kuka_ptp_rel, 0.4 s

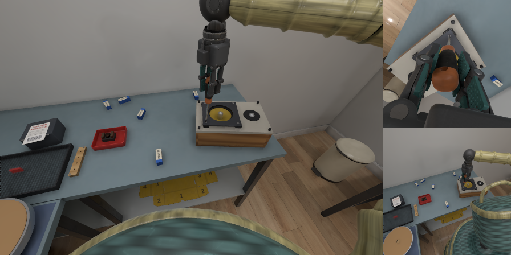R joints 119 35 86 112 -63 -94 -51, 600 -32 288, -1 -1 -100, 78 62 -1, 30. Torso joints 519. Base. Head 3 46. Camera 130 4 568, 69 4 -72, 6 -100 0

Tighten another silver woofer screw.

PTP_REL {A1 5.51, A2 -0.69, A3 -6.58, A4 -0.12, A5 3.50, A6 4.27, A7 43.11}
GRIP(0.1)
